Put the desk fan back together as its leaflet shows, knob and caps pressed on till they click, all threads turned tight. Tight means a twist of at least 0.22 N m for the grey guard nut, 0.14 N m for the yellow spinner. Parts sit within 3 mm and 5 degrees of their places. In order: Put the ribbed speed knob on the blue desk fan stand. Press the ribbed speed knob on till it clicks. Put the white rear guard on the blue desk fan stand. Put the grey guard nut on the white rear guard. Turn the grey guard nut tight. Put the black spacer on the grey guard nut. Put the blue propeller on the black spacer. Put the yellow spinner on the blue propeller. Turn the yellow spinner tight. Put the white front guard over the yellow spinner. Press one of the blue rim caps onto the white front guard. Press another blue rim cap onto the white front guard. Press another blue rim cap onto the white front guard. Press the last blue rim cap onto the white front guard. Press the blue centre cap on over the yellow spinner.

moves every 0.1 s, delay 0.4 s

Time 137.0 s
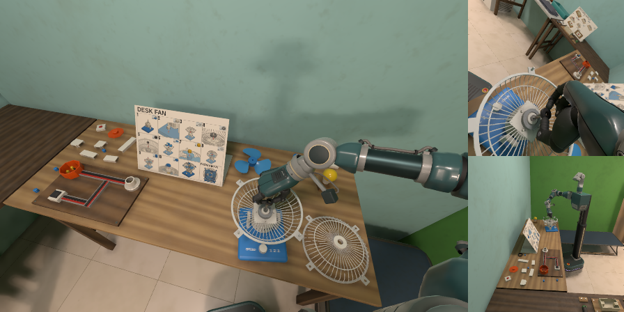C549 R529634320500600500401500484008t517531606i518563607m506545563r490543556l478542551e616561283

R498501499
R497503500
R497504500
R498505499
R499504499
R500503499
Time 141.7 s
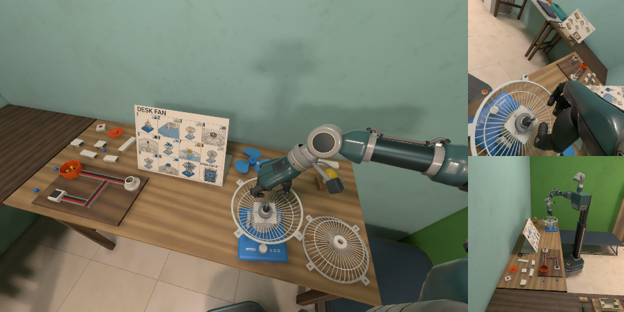C549 R528624320500600500401500484020t517522606i517571607m506544574r490540566l479539559e616559282

R495503548504510500500e487496520
R496506552506514501500t500497503
R497509553507516502500
R497513552507519502500
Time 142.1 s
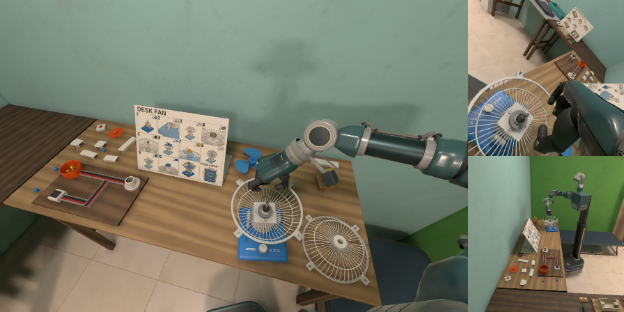C549 R526624329500600501401500488032t515515609i515579611m506544574r490540566l479539559e613558287

R498515553507520503500
R498519552505521503500e484504519
R499521552503522503500e480505522
R499525550502522502500
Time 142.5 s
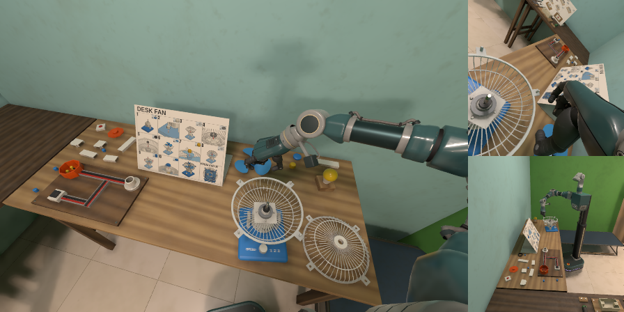C549 R525628351499600508400498510036t515512612i515582613m506544574r490540566l479539559e608559294

R500528548501522502500
R501532546498521502500
R502536544495521501500
R502540540494519500500
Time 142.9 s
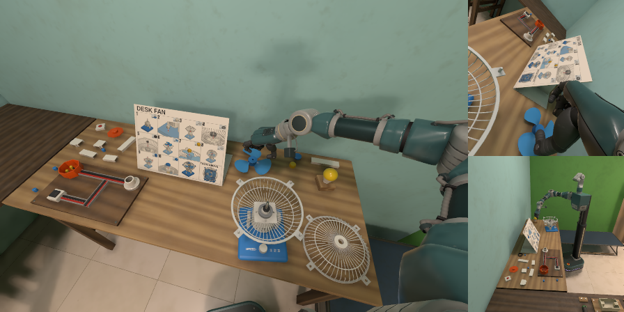C549 R525635372498599512408494538036t515512612i515582613m506544574r490540566l479539559e600560303

R503542535494518500500e460529521
R503542527495515500500e462530515
R504538520496511500500e465530510
R503531512498507499500
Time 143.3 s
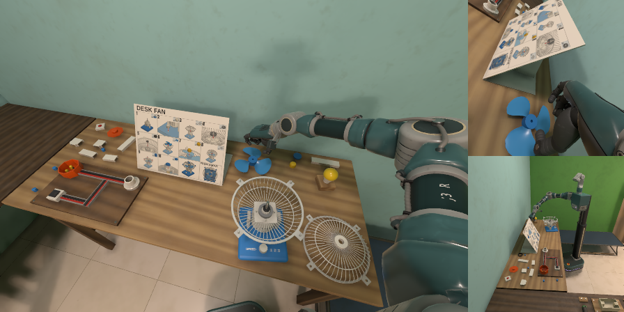C549 R525649391500600506422496563036t515512612i515582613m506544574r490540566l479539559e587568312

R503523506500505499500
R501512502
hold
hold
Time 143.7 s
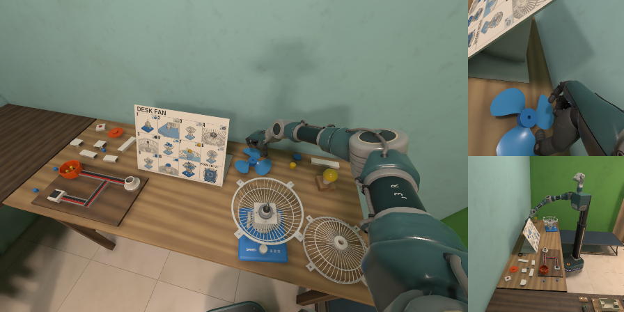C549 R527666400500600499434501575036t515512612i515582613m506544574r490540566l479539559e574580316

hold
hold
hold
R499498498
hold
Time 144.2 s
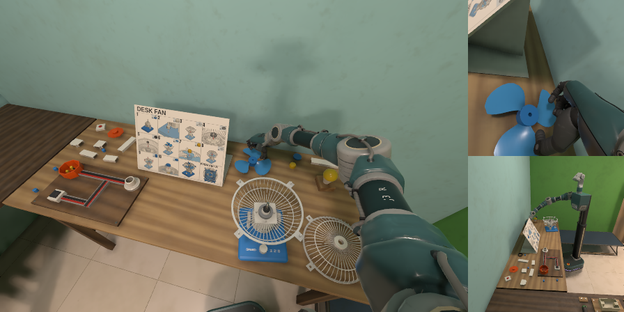C549 R527669401500600500435500576036t515512612i515582613m506544574r490540566l479539559e572582317

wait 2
R493507494
R489515489
R489518489
R495514493
R498512497
R499511498
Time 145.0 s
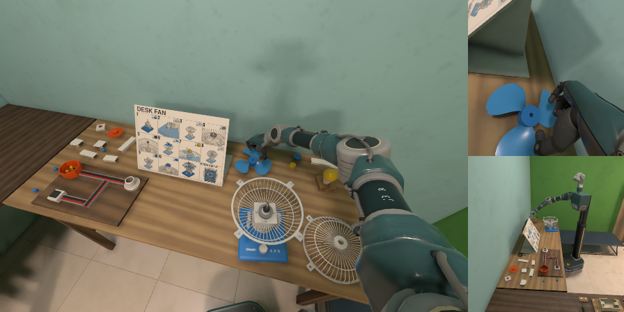C549 R525672399500600500435500576036t515512612i515582613m506544574r490540566l479539559e571583316

R499507498
R499502498
hold
hold
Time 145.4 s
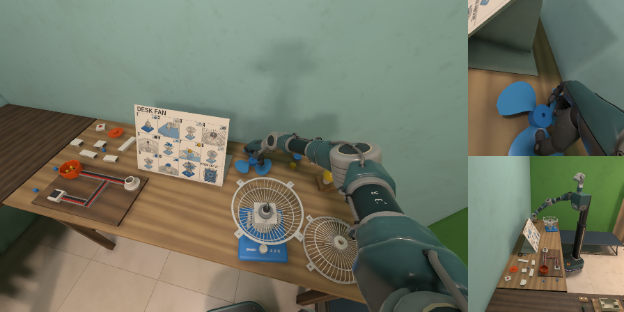C549 R524678398500600500435500576036t515512612i515582613m506544574r490540566l479539559e569588316

R499499498t500503497i500498498
R499501498t500504499i501496499m500500499
R499502498t500502497i500498497m500499500
R499502499500501500500t500501500i500498500m500499500
R499501499t500505500i500495499m500500498r500500498l500500498
Rt500499501i500501500m500501500r500500501l500500501
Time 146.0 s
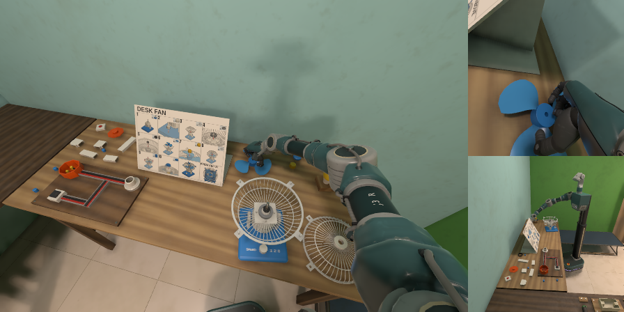C549 R524679398500600500435500576034t515513611i515581612m506544574r490540566l479539559e568589316

Rt500502500i500498499m500500499r500500499l500500499
Rt501506499i501494498m500500497r500500497l500500498
Rt501508498i501491497r500500497l501500497
Rm500500497r500500497l501501497
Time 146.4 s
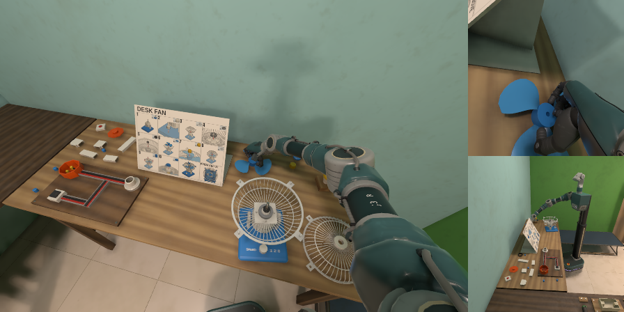C549 R524680398500600500436500577028t515517610i516576611m506543573r490540565l479539558e568590316

Rt501509495i502492495m500500497r500500497
Rm500500497l500500498
Ri502490496m500500497r500500497l500500498
Rt501507498i501493498m500500497l500500498
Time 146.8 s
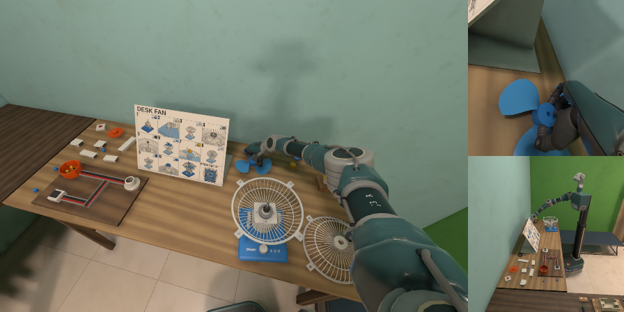C549 R524680398500600500436500577024t516520609i516574609m506544570r490540562l479539556e567590315

Rt500504499i500495499m500500497r500501497l500501498
R499498498
Rm500501498r500501499l500501499
R499493498m500501499r500502499l500501499
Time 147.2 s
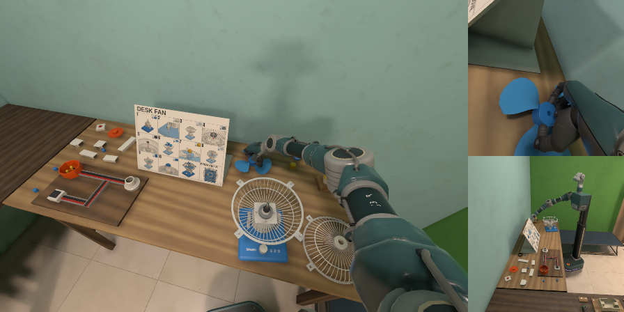C549 R524681398500600500436500577024t516520607i517573608m506544565r490540559l479540553e568590315

R499486498
R499472498501498500500
R499459496500496500500e519470503
R499448492500494500500t500505498i501495498e524463501
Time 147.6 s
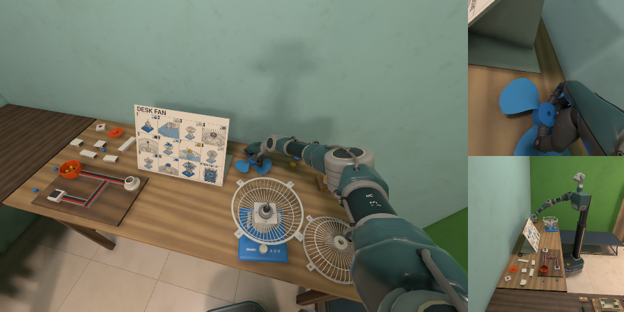C549 R524680398500600500436500577025t516520607i516573608m506544563r490541557l478541552e568589315

R500443486500492500500t500506498i501494498r499501500e528462497
R500442479500490500500t500507498i501493497e531465492
R500444472500489501500t500508498i501492497e533468487
R500448465500487501500t500509498i501491497r500500499
